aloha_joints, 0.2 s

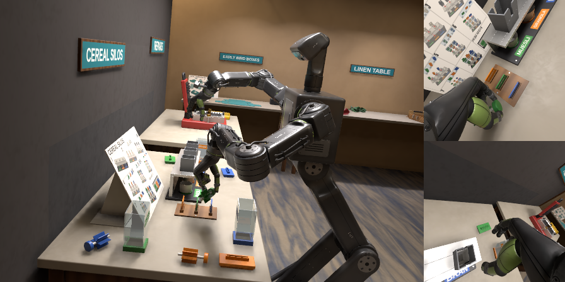R joints 128 68 -124 113 -114 86 -92, 471 -399 292, -1 -1 -100, 70 -71 0, 68, tips 15 5 124, 23 88 125, 6 88 125, -10 41 66, -22 39 60. L joints 63 44 -78 124 59 -85 53, 362 122 116, -34 14 -93, -85 37 37, 12, tips 15 -27 124, 15 -65 125, 6 -44 64, -10 -41 57, -21 -40 52. Torso joints 426. Base. Camera 369 1462 605, 1 -97 -22, -99 -3 10
[1.104, 0.777, -1.356, 2.159, 1.021, -1.485, 0.926, 0.13, 0.015, -0.027, 0.124, 0.015, -0.065, 0.125, 0.006, -0.044, 0.064, -0.010, -0.041, 0.057, -0.021, -0.040, 0.052, 2.242, 1.191, -2.156, 1.972, -1.981, 1.502, -1.606, 0.70, 0.015, 0.005, 0.124, 0.023, 0.088, 0.125, 0.006, 0.088, 0.125, -0.010, 0.041, 0.066, -0.022, 0.039, 0.060, 0.426, 0.000, 0.000, 0.000]

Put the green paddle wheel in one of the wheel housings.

[1.206, 0.586, -1.339, 2.042, 1.144, -1.514, 0.697, 0.00, 0.017, -0.050, 0.117, 0.018, -0.044, 0.118, 0.006, -0.044, 0.064, -0.011, -0.042, 0.056, -0.021, -0.040, 0.052, 2.243, 1.193, -2.156, 1.974, -1.981, 1.502, -1.606, 0.70, 0.016, 0.005, 0.124, 0.023, 0.088, 0.125, 0.006, 0.087, 0.125, -0.010, 0.041, 0.065, -0.021, 0.039, 0.059, 0.426, 0.000, 0.000, 0.000]
